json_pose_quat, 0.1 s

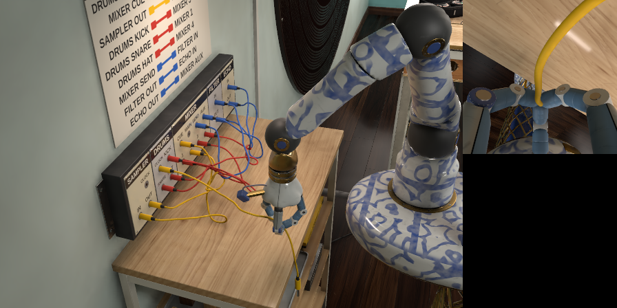R 348 227 88, 1 0 -100, 10 -100 0, 1, tips 0 -8 133, 6 5 133, -7 5 135. Base. Camera 90 1079 896, 33 -76 -56, -93 -37 -5
{"arm": {"position": [0.348, 0.227, 0.088], "rotation": [0.001, -0.999, -0.049, -0.003], "gripper": 0.001, "thumb": [0.000, -0.008, 0.133], "index": [0.006, 0.005, 0.133], "middle": [-0.007, 0.005, 0.135]}, "base": [0.000, 0.000, 0.000]}

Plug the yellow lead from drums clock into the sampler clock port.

{"arm": {"position": [0.355, 0.221, 0.124], "rotation": [-0.002, -0.995, -0.103, 0.000], "gripper": 0.000, "thumb": [0.000, 0.003, 0.125], "index": [-0.007, -0.004, 0.122], "middle": [0.007, -0.005, 0.121]}}
